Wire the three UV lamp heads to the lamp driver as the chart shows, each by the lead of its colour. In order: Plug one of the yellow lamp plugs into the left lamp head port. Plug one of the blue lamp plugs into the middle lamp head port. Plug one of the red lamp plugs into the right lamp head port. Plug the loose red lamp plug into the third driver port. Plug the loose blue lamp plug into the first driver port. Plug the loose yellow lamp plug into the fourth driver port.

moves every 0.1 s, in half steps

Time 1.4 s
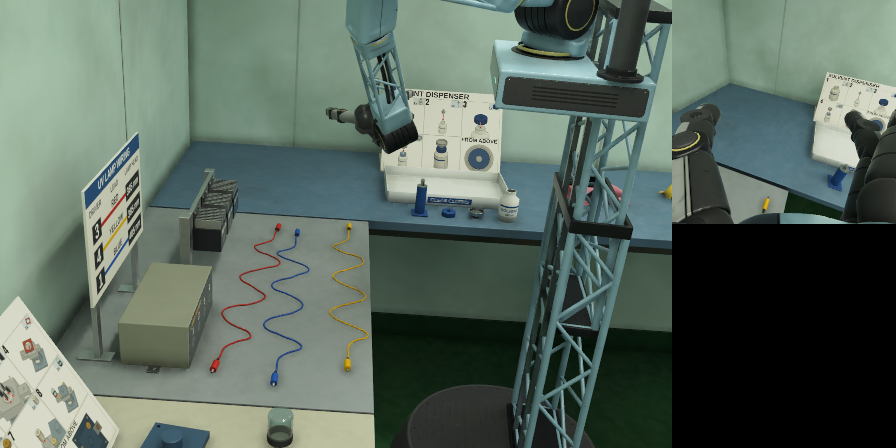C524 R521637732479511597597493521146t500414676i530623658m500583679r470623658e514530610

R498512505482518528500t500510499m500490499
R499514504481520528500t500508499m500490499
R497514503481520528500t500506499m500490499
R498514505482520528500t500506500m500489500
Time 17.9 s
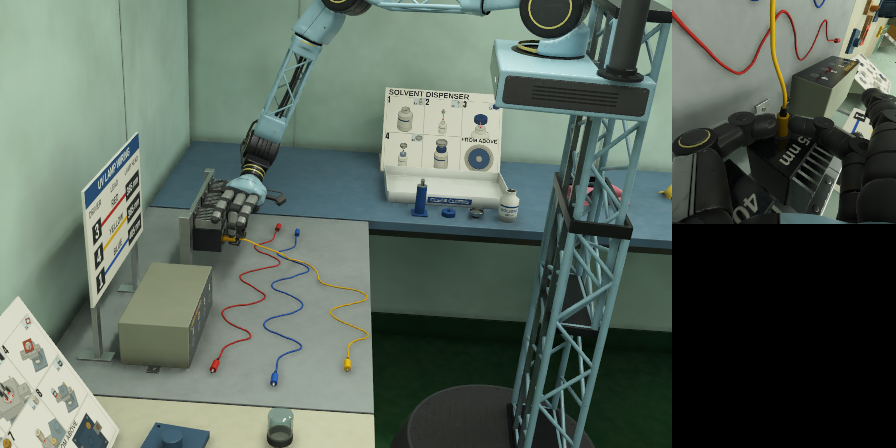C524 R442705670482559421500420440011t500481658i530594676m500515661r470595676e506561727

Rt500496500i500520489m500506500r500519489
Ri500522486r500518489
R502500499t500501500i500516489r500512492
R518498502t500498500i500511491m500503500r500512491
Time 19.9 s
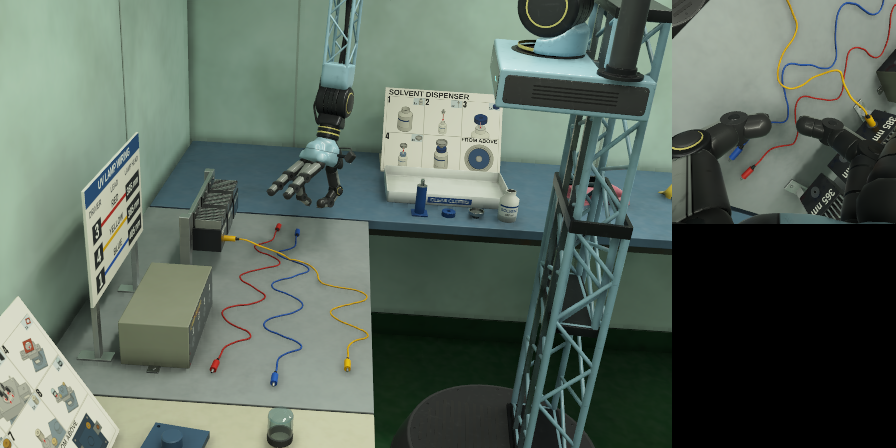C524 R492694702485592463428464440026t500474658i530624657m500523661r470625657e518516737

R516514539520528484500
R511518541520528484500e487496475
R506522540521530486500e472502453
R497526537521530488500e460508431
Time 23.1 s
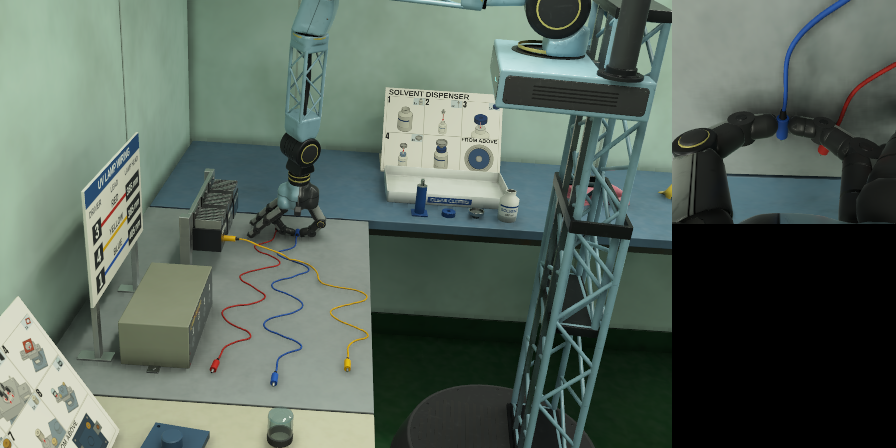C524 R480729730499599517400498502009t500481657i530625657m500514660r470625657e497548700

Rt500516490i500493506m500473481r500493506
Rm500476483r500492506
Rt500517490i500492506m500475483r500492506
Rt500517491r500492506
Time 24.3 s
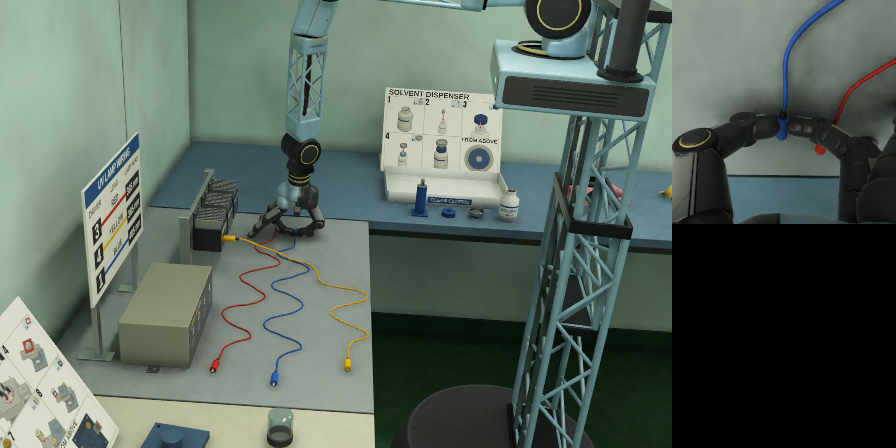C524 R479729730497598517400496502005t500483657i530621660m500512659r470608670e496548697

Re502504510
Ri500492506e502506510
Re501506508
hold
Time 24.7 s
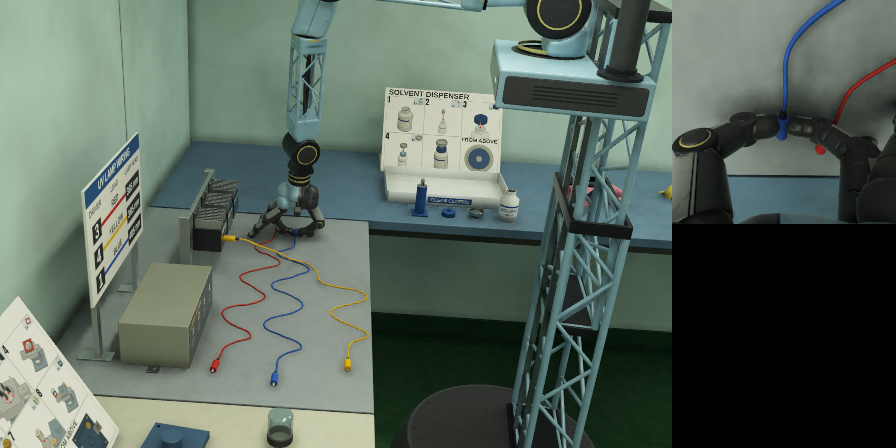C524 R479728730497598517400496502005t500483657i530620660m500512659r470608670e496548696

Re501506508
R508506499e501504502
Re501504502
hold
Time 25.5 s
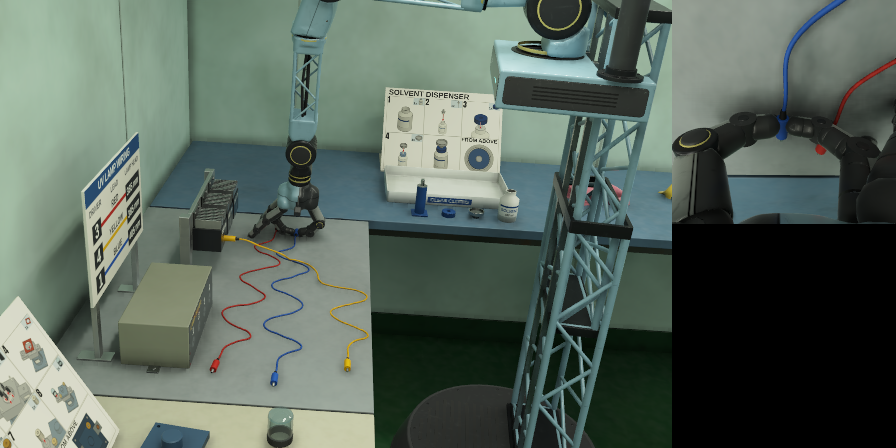C524 R479728730496598518400496502005t500483657i530620660m500512659r470607670e496548696

Re499506496
Re499508496
R506506498498500494500e499508496
Re498510494
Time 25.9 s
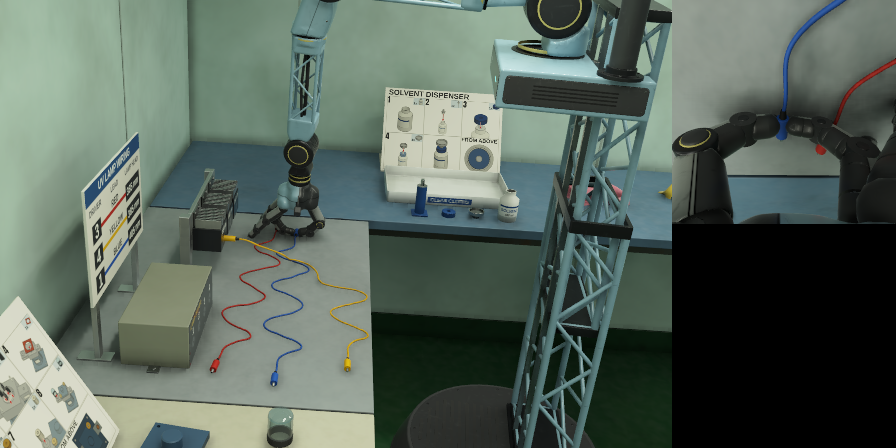C524 R479728730497598518400496502005t500483657i530620660m500512659r470607670e496548696

R506496498498498494500
R504478499
R500462494494492496500i500492506m500473482
R490450484489482498500t500515491i500492505m500475483r500496502
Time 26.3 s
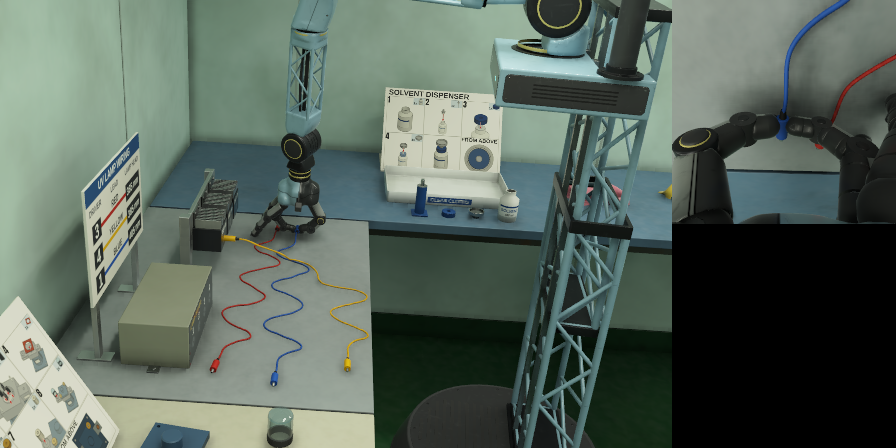C524 R479724729497599516400497500005t500483657i530613665m500512659r470602674e496543698

R488450479483476500500t500512493i500492505m500479487
R485460476479472501500t500514492i500492505m500477485
R485468476475470503500t500515491i500492504m500475483r500498501
R482472475476470504500t500516490i500493504m500473481r500498501
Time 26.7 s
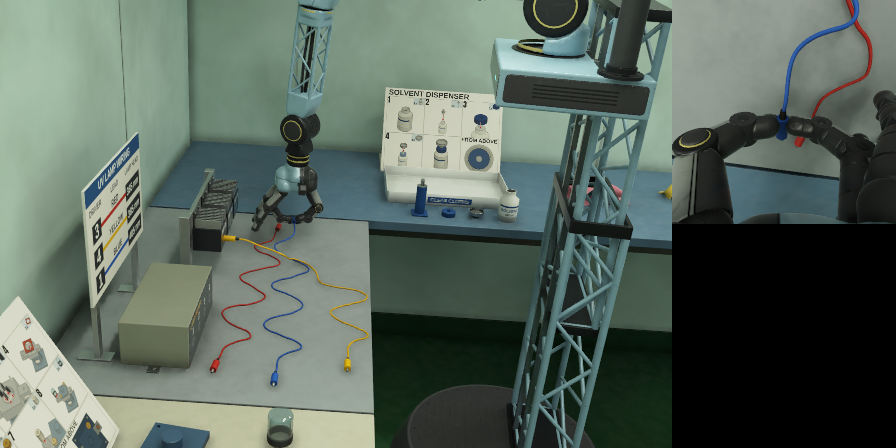C524 R477716724495600502402496480005t500483657i530604671m500512659r470599675e502534714

R483472476477470508500i500493504
R484474474477470508500
R484474474476470511500i500495503r500499500
R482476475476470511500
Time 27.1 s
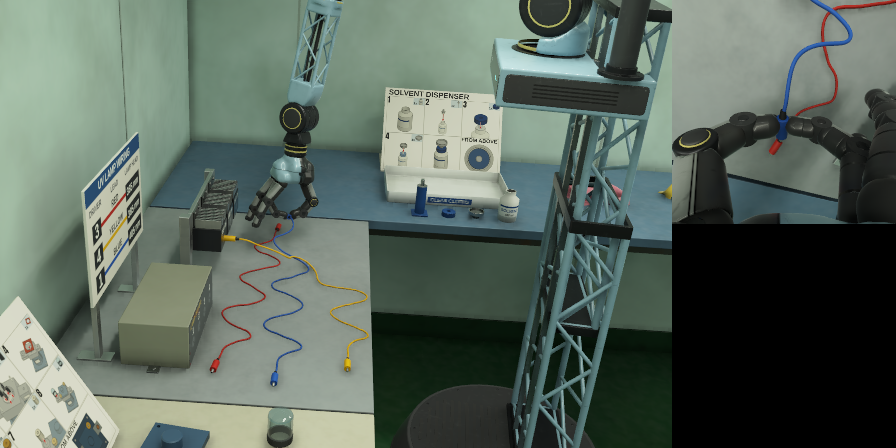C524 R473710718491599486409486460005t500483657i530597675m500512659r470598676e511531733

R483478476477470513500
R482480475478470515500r500498501e557522588
R484480474478470516500e558528583
R484482474478472516500e559536581
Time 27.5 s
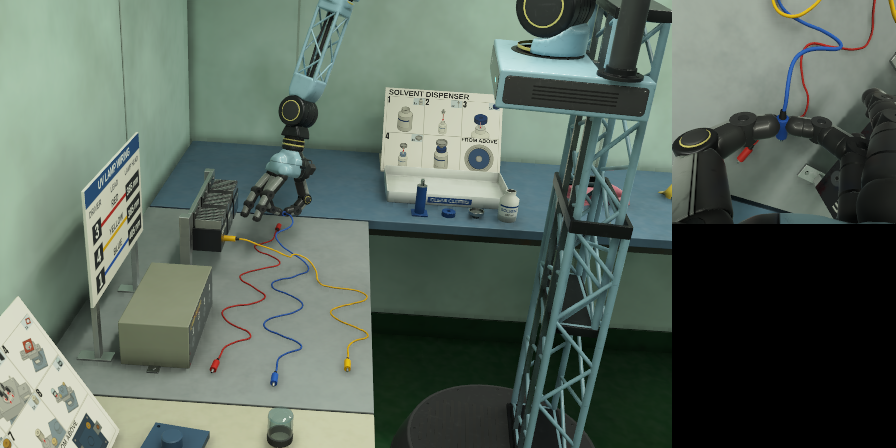C524 R470706712488594469422472444005t500483657i530595676m500512659r470596676e522535750

R485482476478474516500e561548580
R484486474479474518500e564554577
R482486475480474520500
R484488474480474522500
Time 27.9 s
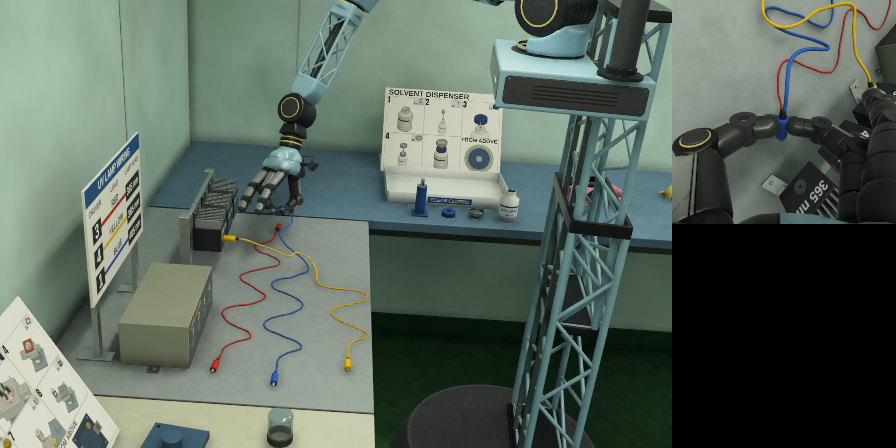C524 R467703707485587454439455435005t500483657i530595676m500512659r470595676e533545765

R485490476480474522500
R485490476481476524500
R484492474481476524500
R484494474482478526500
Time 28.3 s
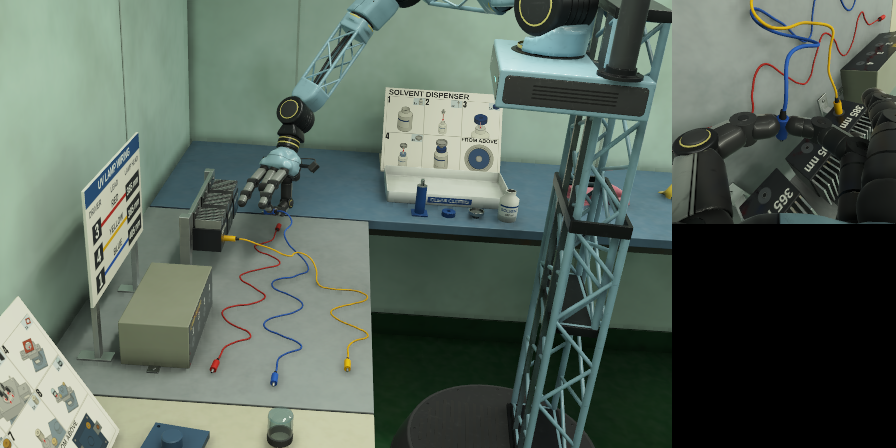C524 R463701701481578440460438432005t500483657i530595676m500512659r470595676e545559775

R484496474482478526500
R482498475482478526500
R475504477484480525500
R460514485485480523500
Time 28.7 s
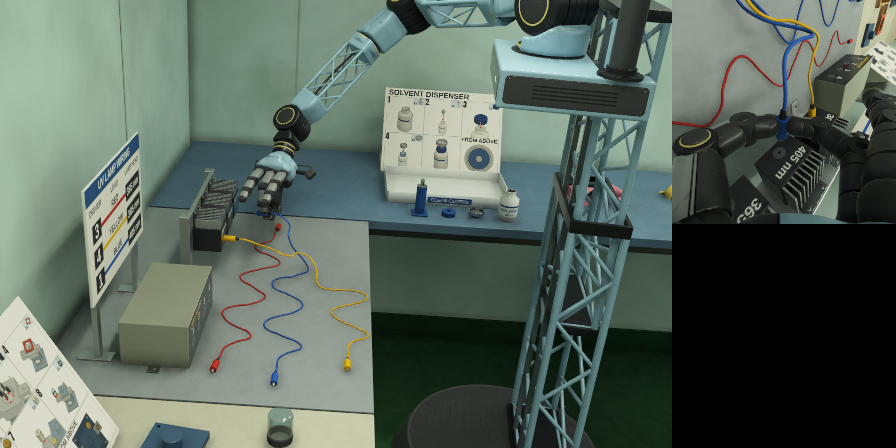C524 R459700695479566428483425436005t500483657i530595676m500512659r470595677e553578778

R454522491487482517500
R460522495491486510500e478556468
R474516499495492504500e476528475
R487506500499498503500t500514492i500498501m500477485r500498500e488508490
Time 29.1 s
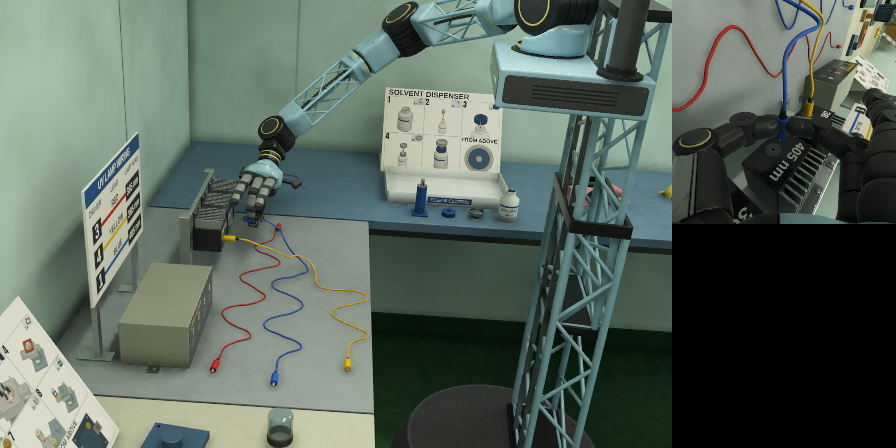C524 R451704694483559421497420441005t500483657i530595676m500512659r470595677e550590773

Rt500510495i500494502m500482489r500496501
Rt500507497m500487493r500496502
Ri500498501r500498501
Ri500502499r500501500
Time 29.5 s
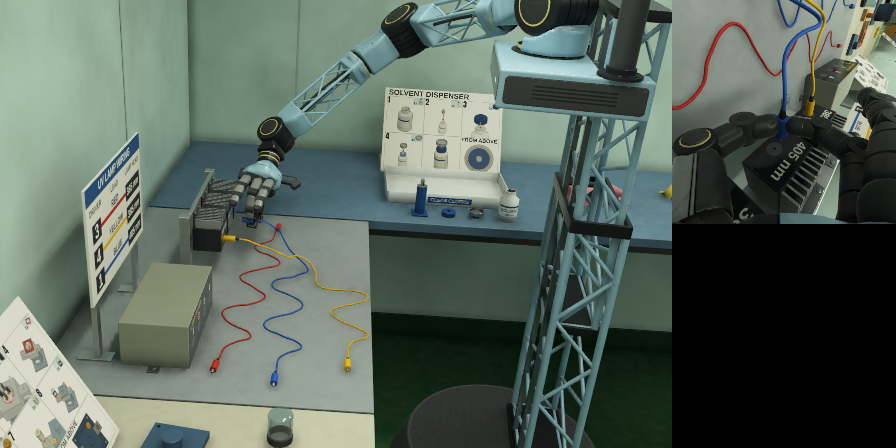C524 R451705694482559421497420441006t500483658i530590678m500512659r470591678e550591772

Re490490497
Re481480494
Ri500502499r500502499e481478494
R496502501498500501500e485490493
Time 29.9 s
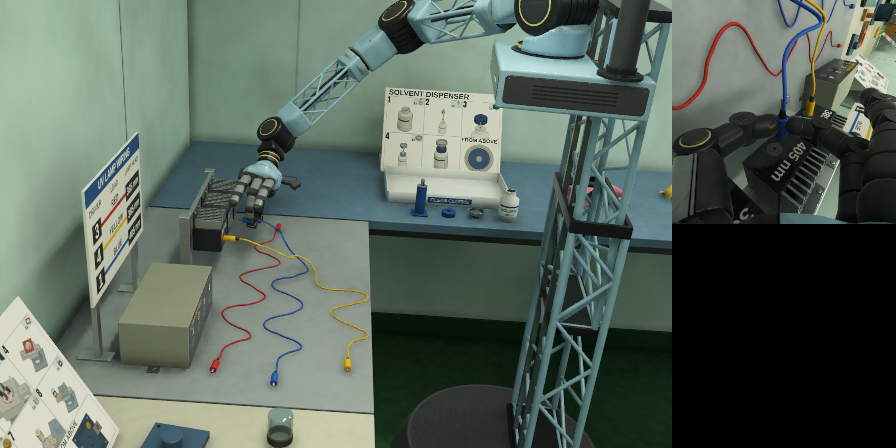C524 R451705694482559421497420441006t500482658i530593677m500512660r470593677e547587772

R491508503495502504500e493508492
R485512505494502506500e499522492
R482510504496502506500
R482506504498502505500
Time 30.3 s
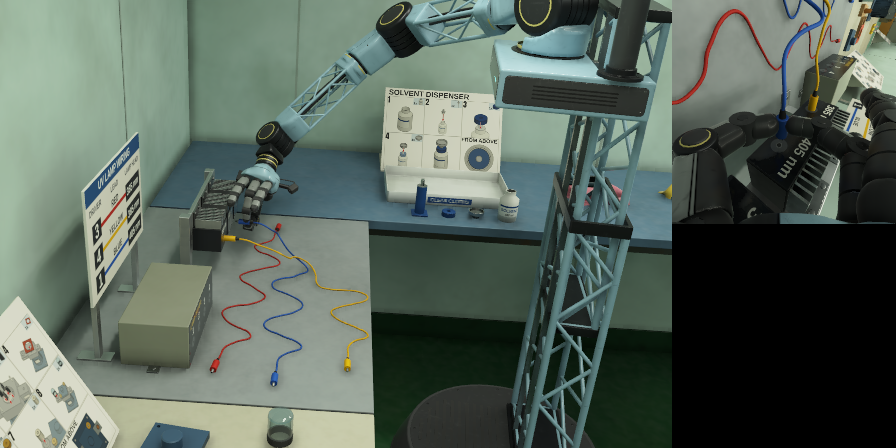C524 R448706695479556419499418443006t500482658i530593676m500512660r470594677e546590770

R484502502
R487502500498502501500
R487500500e488500491
R489500500e488496491
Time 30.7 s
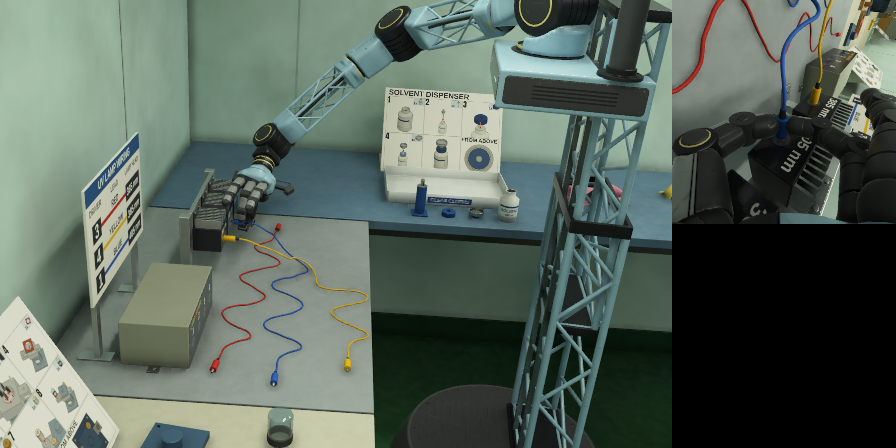C524 R445707695478554419500417445006t500482658i530593676m500512660r470594677e545592768

Rt500509495i500501500m500486492e492496495
Rt500511494m500484490r500501499
Rt500512493m500481488
Rt500514492m500478486
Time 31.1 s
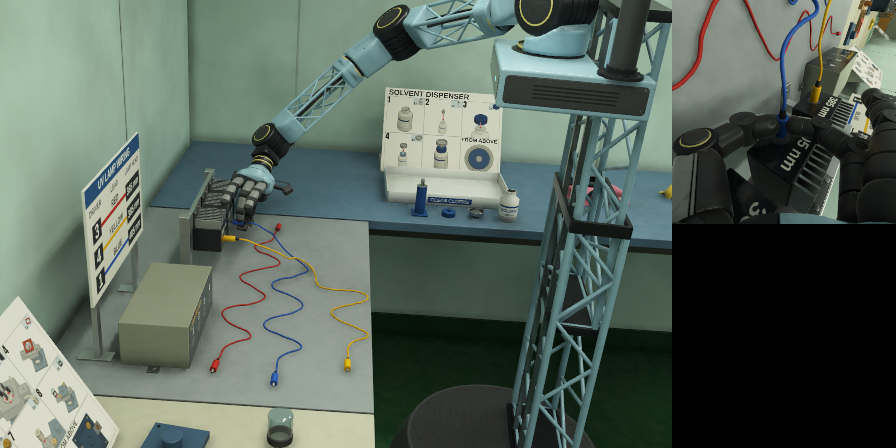C524 R445707695478554419500417445006t500483658i530595676m500512659r470594676e544592768

R496500501t500516489m500475482
R492500501t500517489m500474481
R486500503t500518489m500472481
R484498502
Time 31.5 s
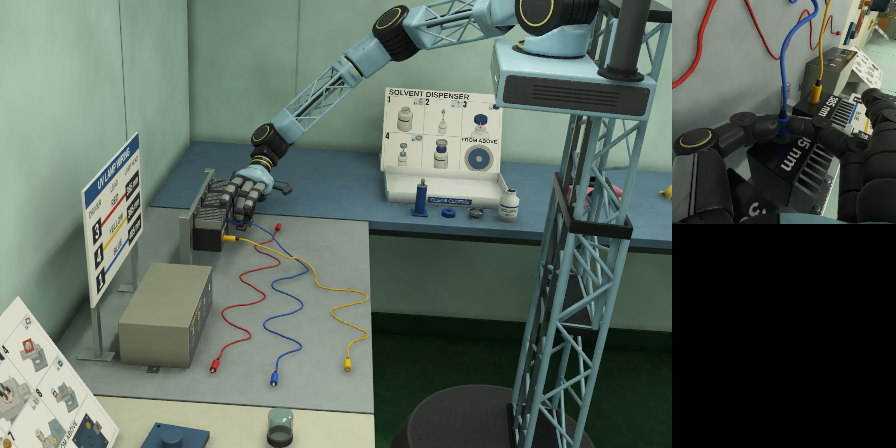C524 R444707695478554419500417445005t500483657i530595676m500512660r470595676e544592767

R482498502
R482498502
R482498502
hold
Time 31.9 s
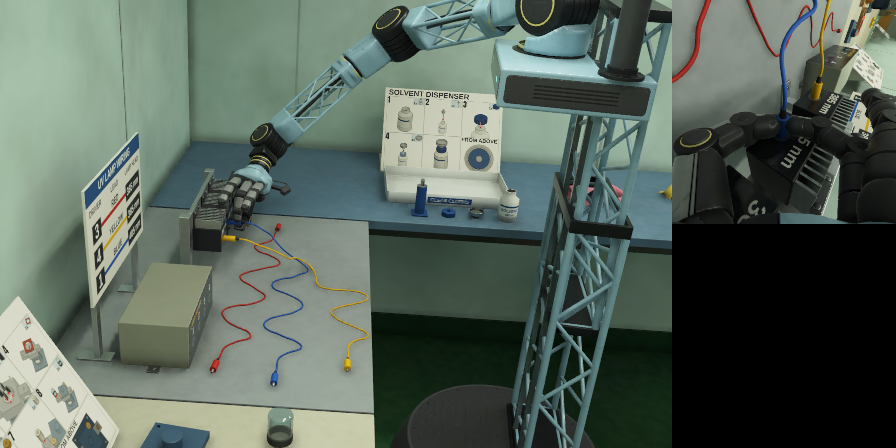C524 R443707695477554419499417444005t500483657i530595676m500512660r470595676e543593766

hold
R495498504
R505498502
R507498502
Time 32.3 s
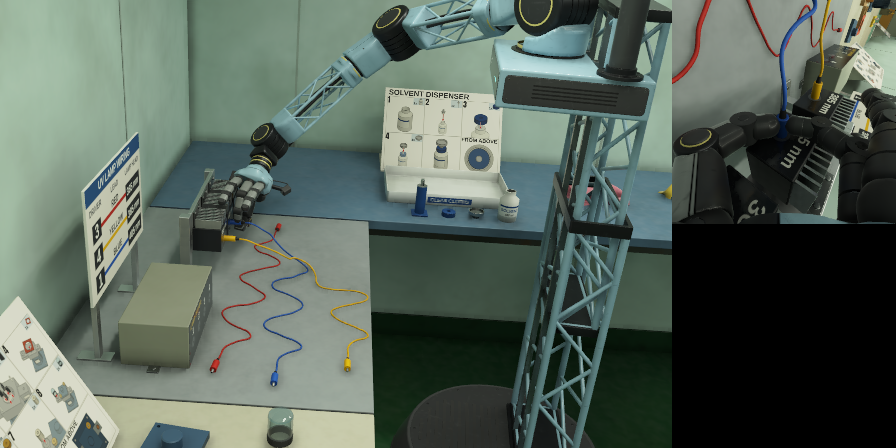C524 R443707695477554419499417444005t500483658i530595676m500512660r470595676e544592767

R507498502500498500500
R504500501
R504500501
Rt500514492m500478486
R503500501t500505498m500492496
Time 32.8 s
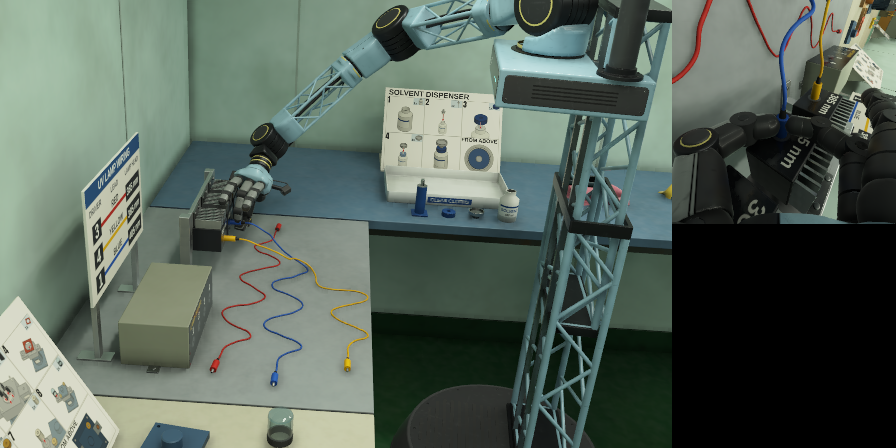C524 R443707695477554419500417444005t500483658i530595676m500511660r470595676e544592767

Rt500499500m500499500
Rm500501500
Rt500499499
Rt500499499m500500499
R500500500t500497499m500502499
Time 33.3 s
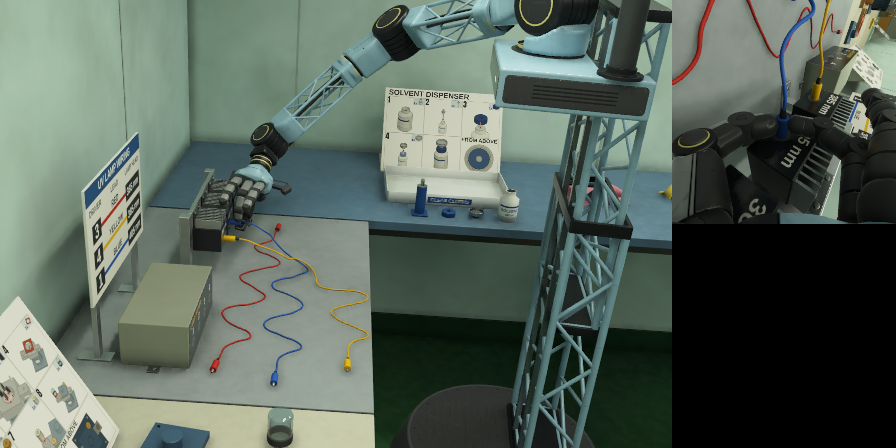C524 R443707695478554419500417444010t500481658i530595676m500514661r470595676e544592767

Rt500493500i500510495m500508499r500510495
Ri500517491m500509499r500520489
Rt500497501i500520488m500506500r500518490
Rt500501500i500516489m500501500r500516490
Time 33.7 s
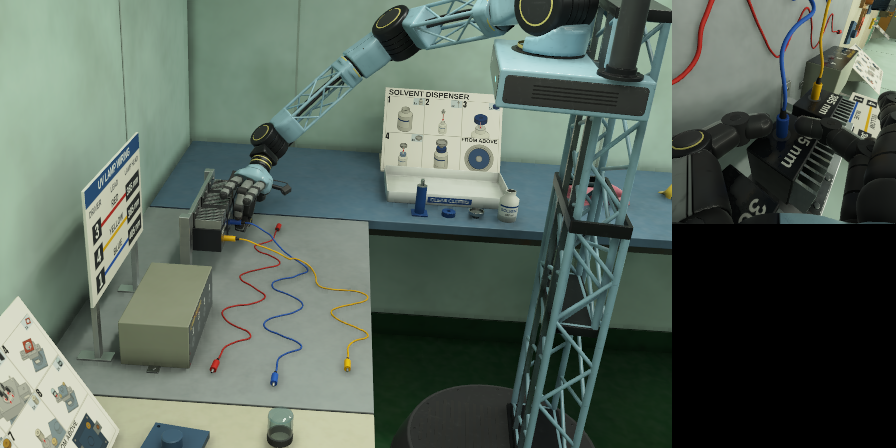C524 R443707695478554419500417444023t500476658i530611667m500522660r470612667e544592767

R515498501t500499500i500514489m500502500r500512491
R536496504502502499500i500510492r500510492
R557486517505506496500t500498500i500507495
R572472534507512491500
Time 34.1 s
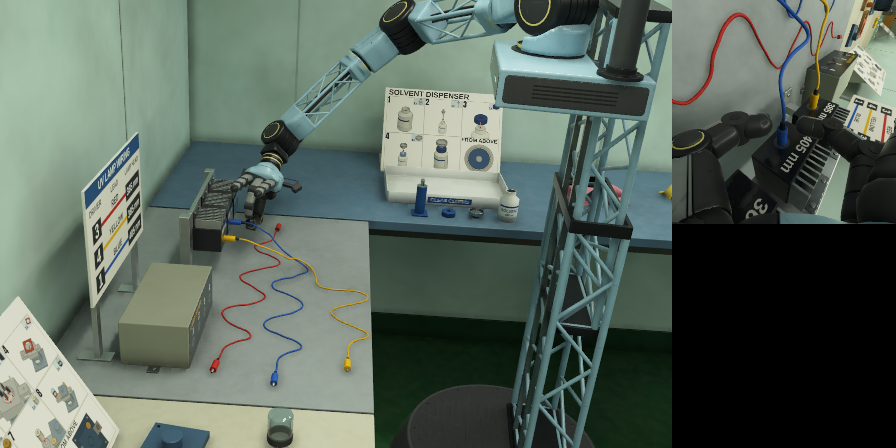C524 R452705698476557421496418442025t500475658i530624657m500523660r470623658e549588772

R579464542512516485500i500501499r500502498
R585462539516518479500
R583466534518518474500
R579472529518520472500i500501499
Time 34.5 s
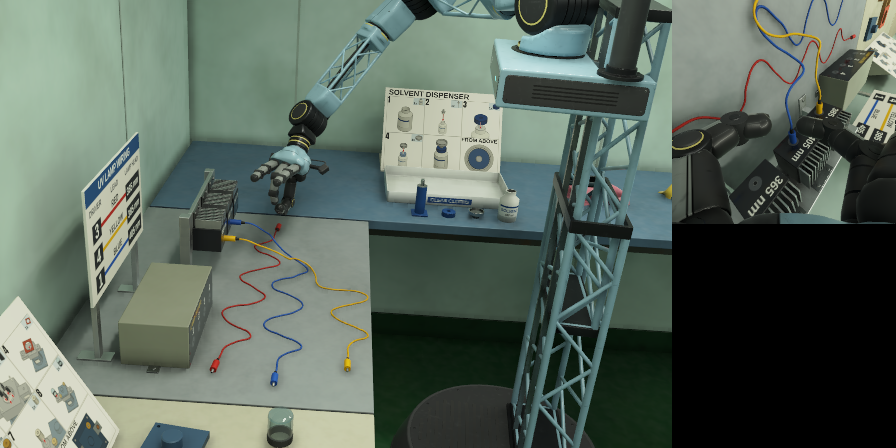C524 R469698706475569432476428435026t500475658i530624657m500523660r470624657e557566782

R569478526518520472500
R563482526518520472500
R553486528520522474500
R546492528521522475500
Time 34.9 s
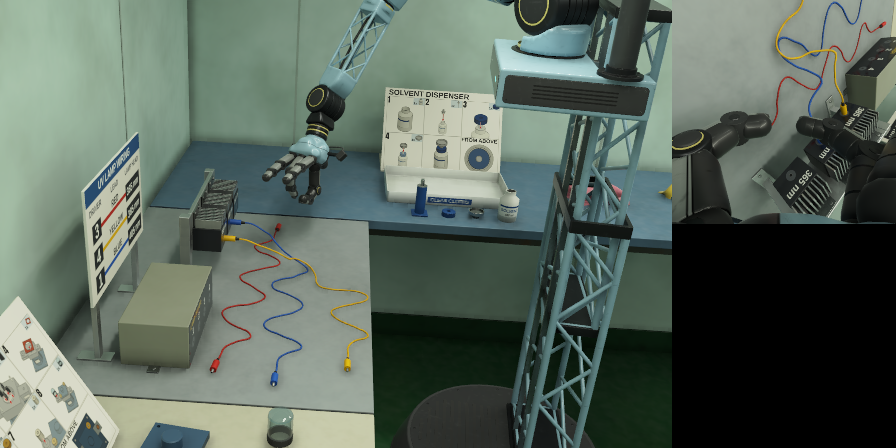C524 R482695713478582446452443433026t500475658i530625657m500523660r470625657e553543780

R537496527520524478500
R531500527520524478500
R523506528522526479500
R516510526522526479500
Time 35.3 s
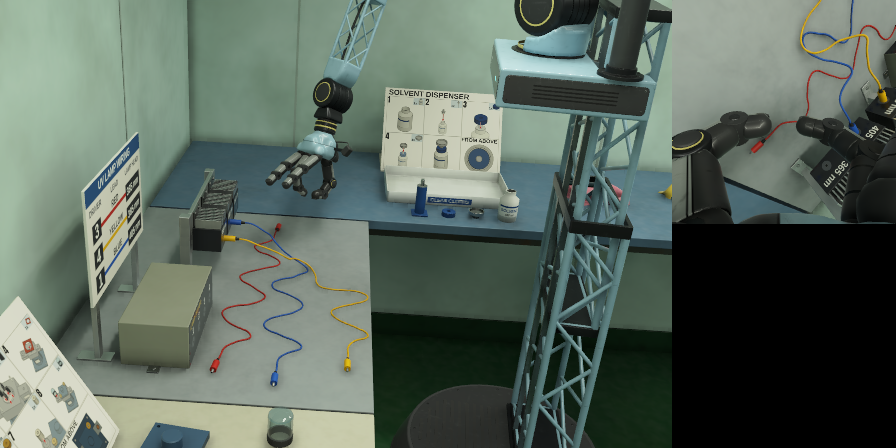C524 R488695719482591463433461437026t500475658i530625657m500523660r470625657e543528770

R510516526521526482500
R502520529522526484500
R494526530524528485500
R484528527524528485500
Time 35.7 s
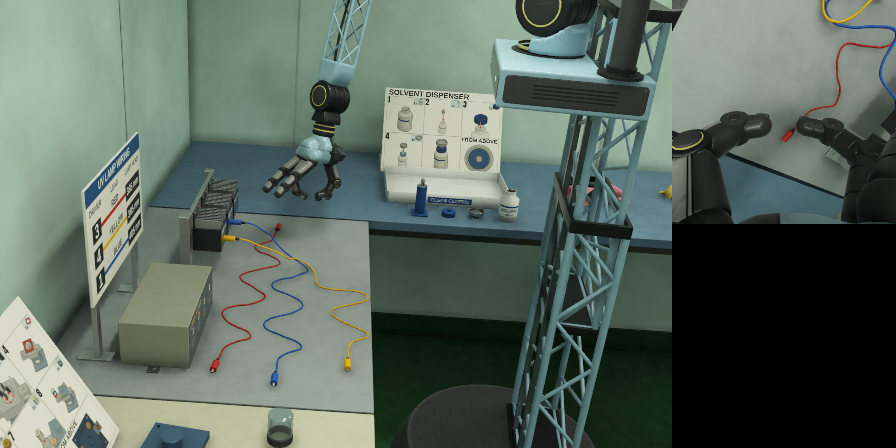C524 R488700726486597480417478449026t500475658i530625657m500523660r470625657e529521754

R477534525523528487500
R472538527524528489500
R466542529524528491500
R458546526524526491500
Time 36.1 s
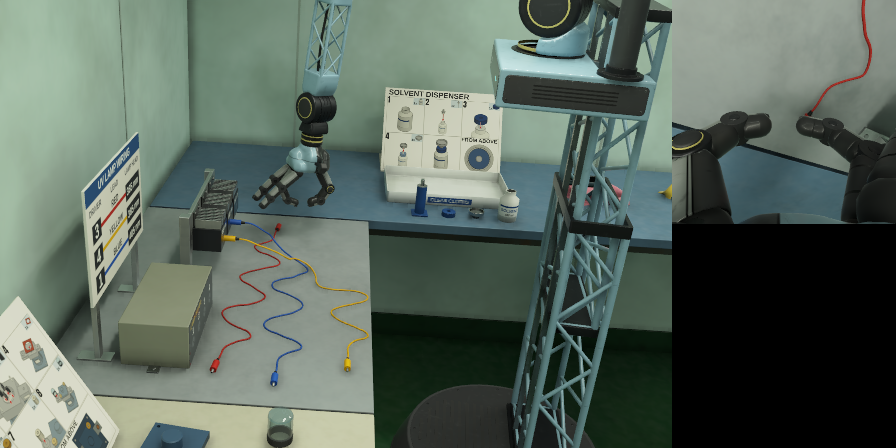C524 R482707733491600498407491465026t500475658i530625657m500523660r470625657e513524732

R456548525523526494500
R451550524524526496500
R455546523522522496500
R463536516518516496500
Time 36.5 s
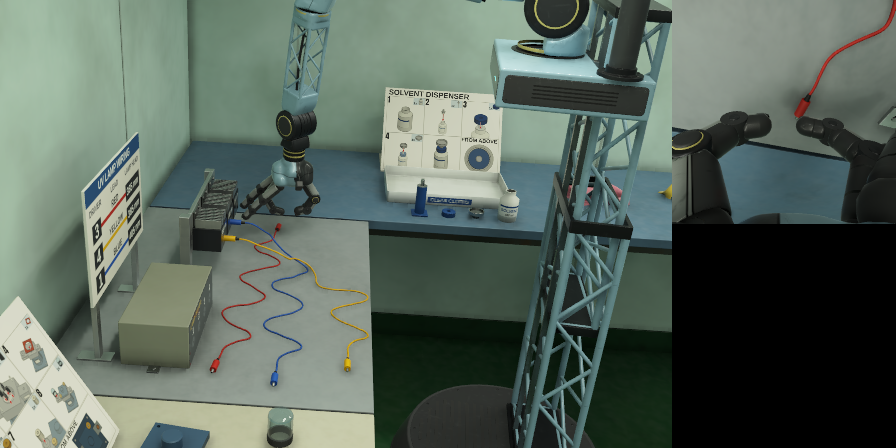C524 R472717738496599514402498481026t500475658i530625657m500523660r470625657e500536707

R477522508512510498500
R491512503
hold
hold
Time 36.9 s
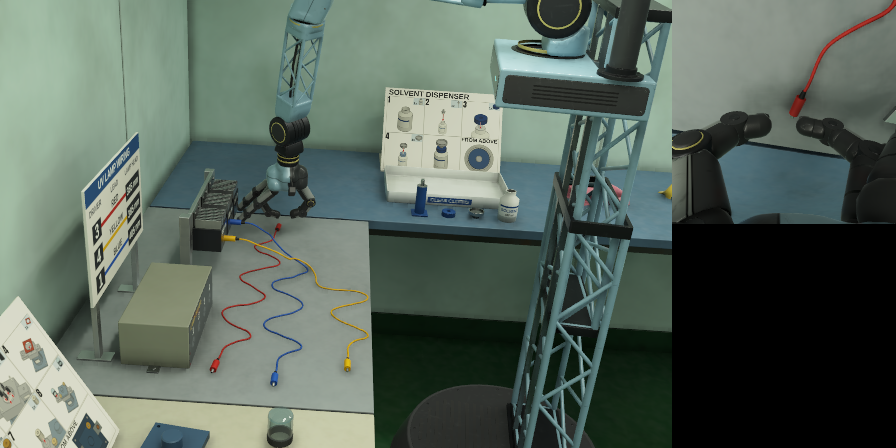C524 R471719739497598517401499484026t500475658i530625657m500523660r470625657e497542697

hold
hold
R497502499500508500500
R494504500500520500500
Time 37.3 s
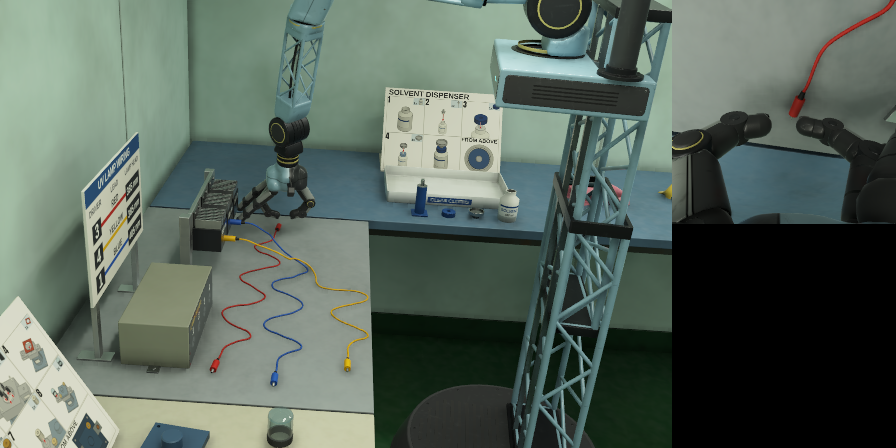C524 R470719739497598517401499488026t500475658i530625657m500523660r470625657e496542697

R491508499500528500500
R489508498500532500500
R489510500500534500500
R489510500500534500500
